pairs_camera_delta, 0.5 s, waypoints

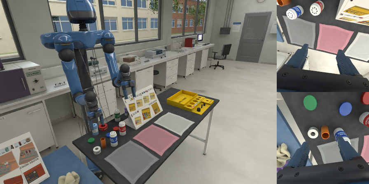R -295 243 1121, 13 95 28, 72 -29 64, 74. L -63 35 1221, 19 98 6, 70 -18 69, 74. Base. Camera 832, -3 -92 -39

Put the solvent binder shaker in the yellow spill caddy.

R: position x=+27 y=+2 z=+1 rotation rx=-0.4 ry=+0.4 rz=-0.7 | L: position x=-30 y=-17 z=+16 rotation rx=-1.2 ry=+20.0 rz=-0.3 | base forward=+0 left=+0 turn_left=+0.0
